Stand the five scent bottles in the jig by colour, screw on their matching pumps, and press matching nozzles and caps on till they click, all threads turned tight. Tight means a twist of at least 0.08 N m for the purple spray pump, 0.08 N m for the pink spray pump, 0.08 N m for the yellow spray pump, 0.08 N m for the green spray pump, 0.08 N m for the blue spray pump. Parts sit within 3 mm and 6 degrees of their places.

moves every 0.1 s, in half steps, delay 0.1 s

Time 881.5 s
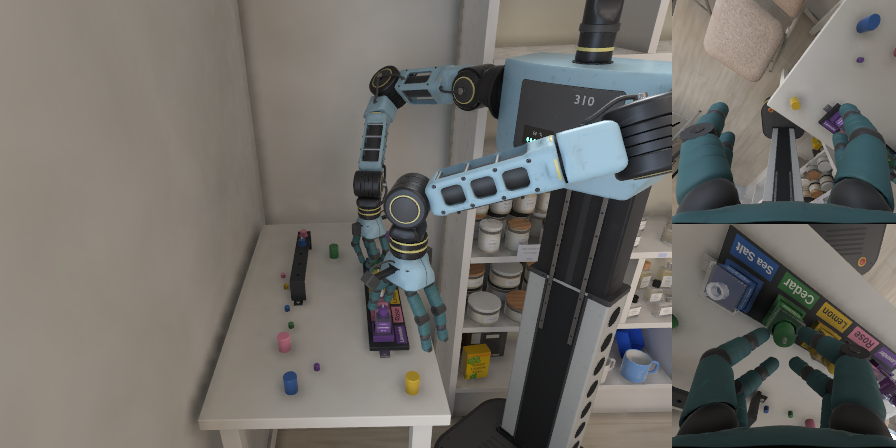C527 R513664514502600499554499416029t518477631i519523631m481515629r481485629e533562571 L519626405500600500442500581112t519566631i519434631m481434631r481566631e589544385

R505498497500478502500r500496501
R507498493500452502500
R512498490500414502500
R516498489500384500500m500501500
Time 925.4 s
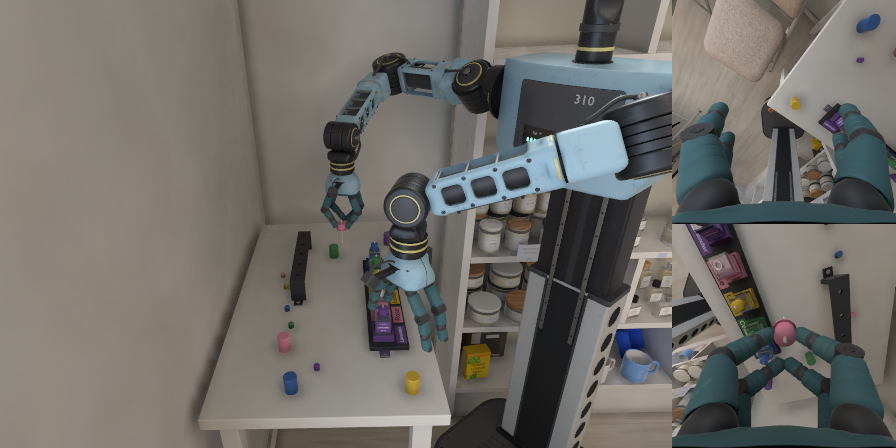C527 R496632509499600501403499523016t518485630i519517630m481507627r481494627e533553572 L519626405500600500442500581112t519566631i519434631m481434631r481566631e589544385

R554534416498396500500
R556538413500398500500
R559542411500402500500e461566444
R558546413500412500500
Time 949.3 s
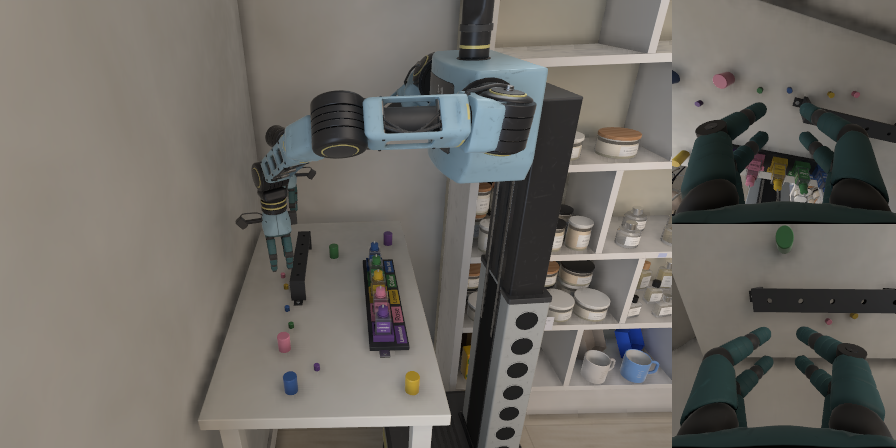C527 R454645558500600500500500400025t518479631i519521631m481520631r481480631e522598594 L456646488500600500477500597032t519523631i519475632m481475632r481525632e495551436

L519556475500480502500t500493498i500511497m500511497r500489497e504540480
L519556475502480502500t500500499i500502500m500502500r500498500e504548476
L519556475500480502500t500502501e505546483
L517556475500480500500t500503501e507546485
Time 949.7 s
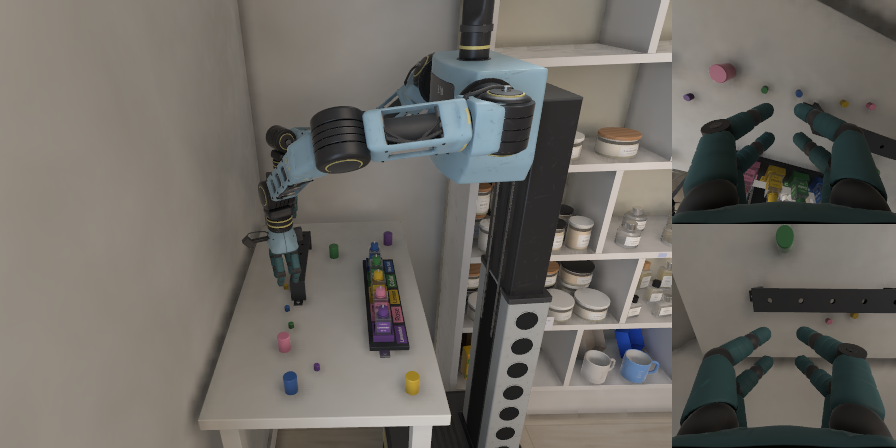C527 R454645558500600500500500400025t518479631i519521631m481520631r481480631e522598594 L459656484500600500466500594019t519518630i519482630m481482630r481518630e496557433

L516556477500482500500
L516554479500484500500
L516552480500486500500e510544490
L515546482500488500500e510542490
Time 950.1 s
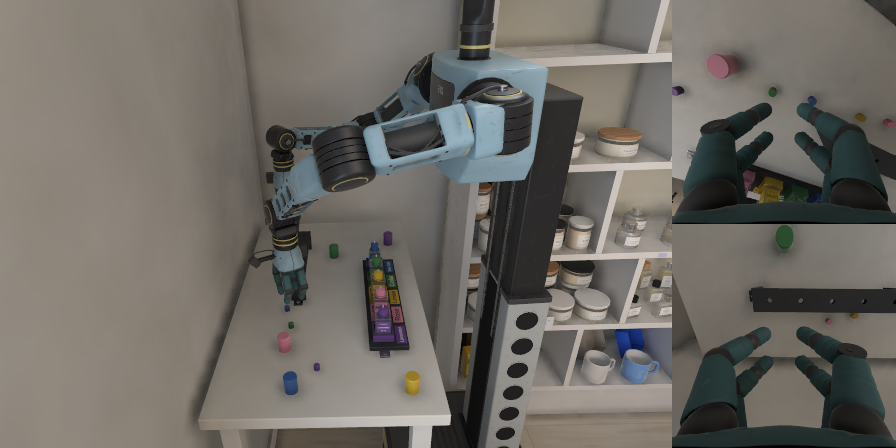C527 R454645558500600500500500400025t518479631i519521631m481520631r481480631e522598594 L461665480500600500456500590025t519521631i519480631m481480631r481520631e497564431

L511540484500490502500
L511534486500492502500
L508528489
L507522493500496500500
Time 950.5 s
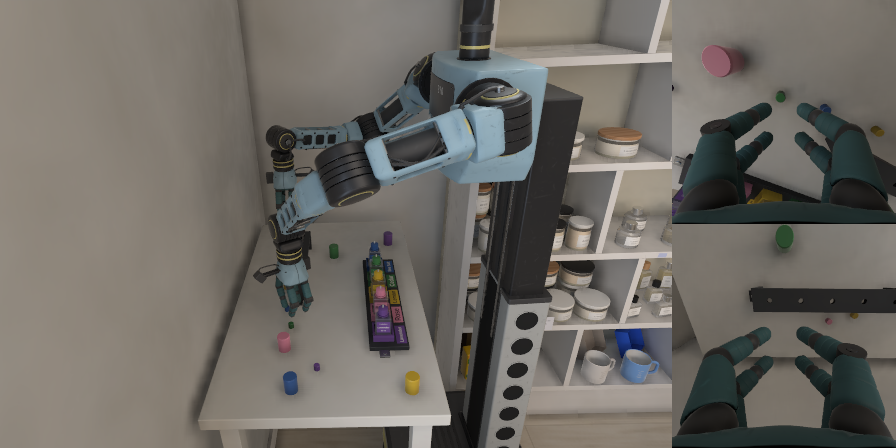C527 R454645558500600500500500400025t518479631i519521631m481520631r481480631e522598594 L463673477500600500450500587025t519521631i519480631m481480631r481520631e498570429

L505516495
hold
L502504498
hold
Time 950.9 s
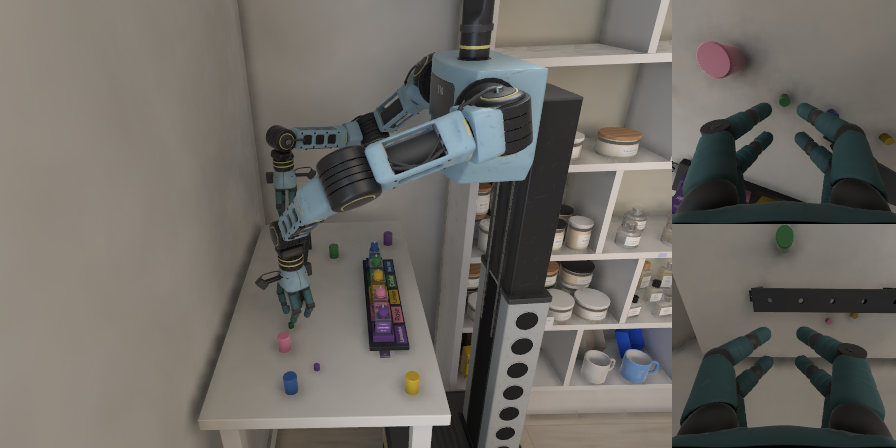C527 R454645558500600500500500400025t518479631i519521631m481520631r481480631e522598594 L464676477500600500449500586025t519521631i519480631m481480631r481520631e499572430

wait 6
L502500500
hold
hold
hold
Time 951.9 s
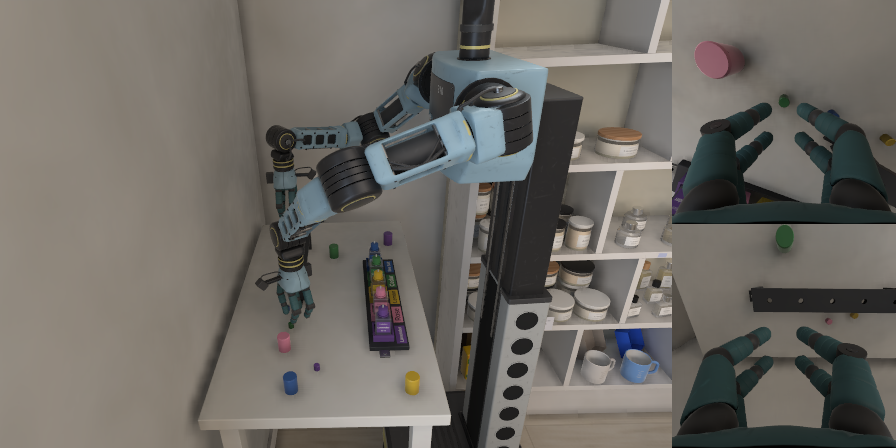C527 R454645558500600500500500400025t518479631i519521631m481520631r481480631e522598594 L463677477500600500449500586025t519521631i519480631m481480631r481520631e499572430

L504512499502498500500
L506524499t500495500i500505500m500505500r500495500
L506534499
L504532501t500495500i500505500m500505500r500495500
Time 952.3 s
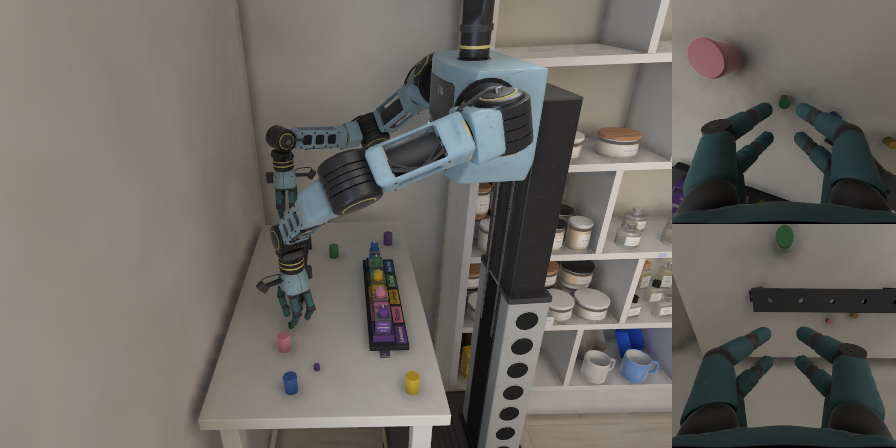C527 R454645558500600500500500400025t518479631i519521631m481520631r481480631e522598594 L464680477500600501448500586019t519517631i519483631m481483631r481518631e499574431

L502522498500500502500t500498499i500502499m500502499r500498499
Lt500495498i500508497m500508497r500492497
L502504498t500498499i500503499m500503499r500497499
Lt500495499i500508498m500508498r500492498
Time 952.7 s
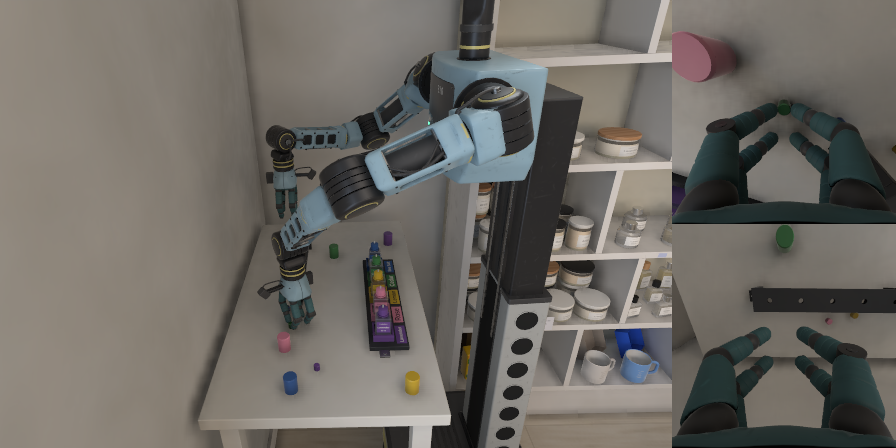C527 R454645558500600500500500400025t518479631i519521631m481520631r481480631e522598594 L464683477500600500448500585011t519514630i519487630m481488629r481512629e500576432

Lt500491497i500513495m500511496r500489496
L504496501i500514494m500512495r500489495
L508484503t500491496i500514494r500491496
L515470509t500491497
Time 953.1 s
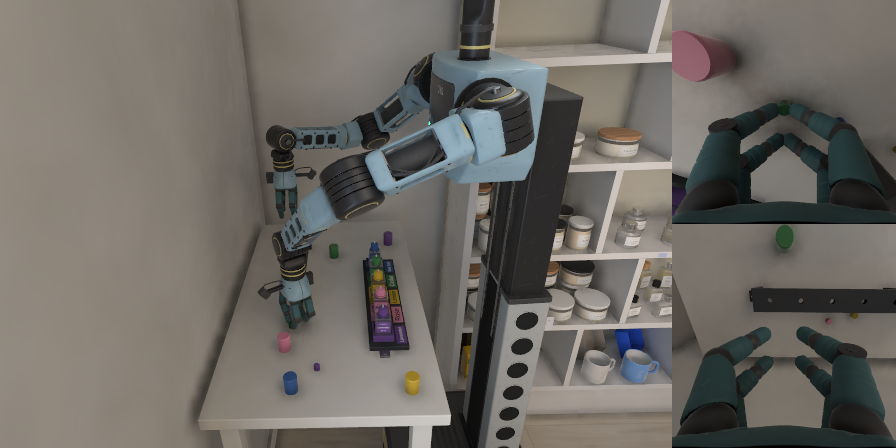C527 R454645558500600500500500400025t518479631i519521631m481520631r481480631e522598594 L464683477500600500448499586009t519513630i519488630m481494628r481506628e500576432

L535456521
L558448537e492466488
L578444551e494472491
L591442561e494476499
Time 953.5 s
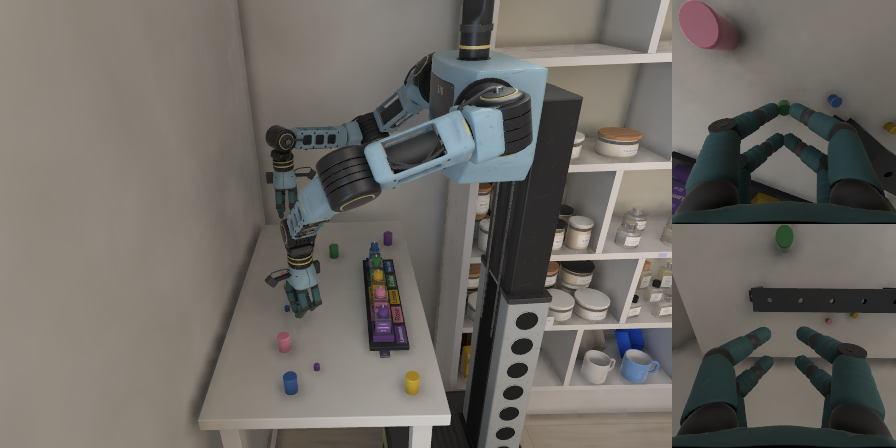C527 R454645558500600500500500400025t518479631i519521631m481520631r481480631e522598594 L470676481499600500448499586009t519512630i519488630m481494628r481506628e498571430

L596442566
L597444568
L599446571
L601448569
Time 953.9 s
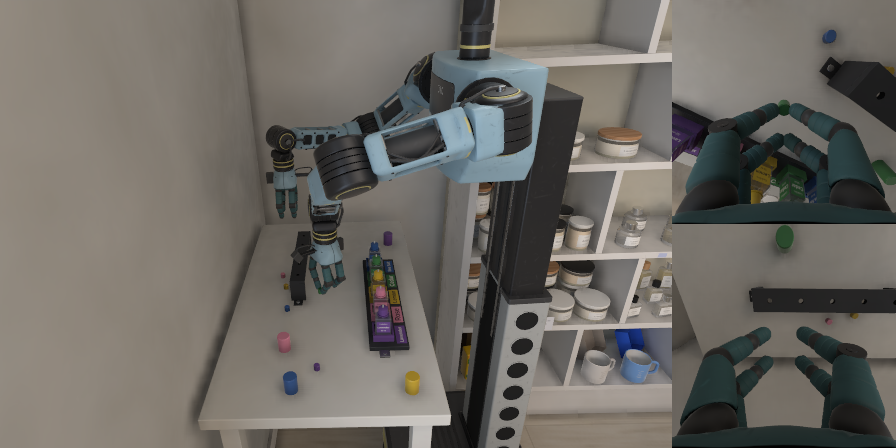C527 R455645558500600500500500400025t518479631i519521631m481520631r481480631e522598594 L485666493499600500448499586009t519512630i519488630m481494628r481506628e497567431

L601450569
L601452569
L601454571
L601458569
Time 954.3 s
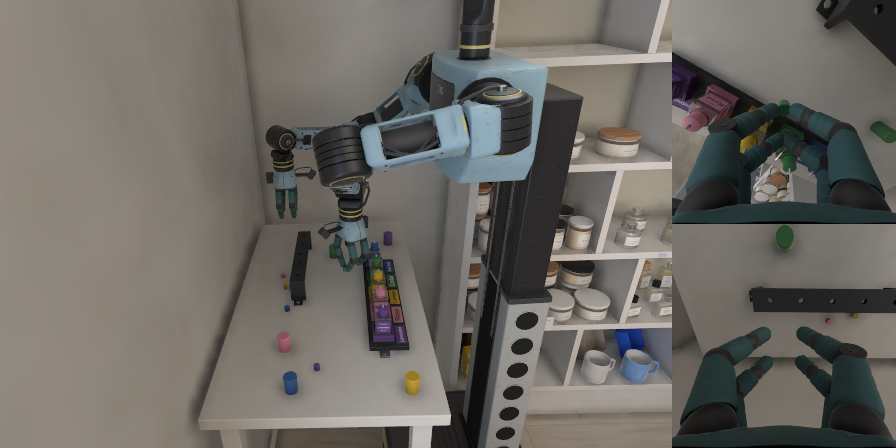C527 R454645558500600500500500400025t518479631i519521631m481520631r481480631e522598594 L501658505499600500448499585009t519512630i519488630m481494628r481506628e496564438

L596468566e504500570
L587480558e508506569
L567496545e510510559
L548510529
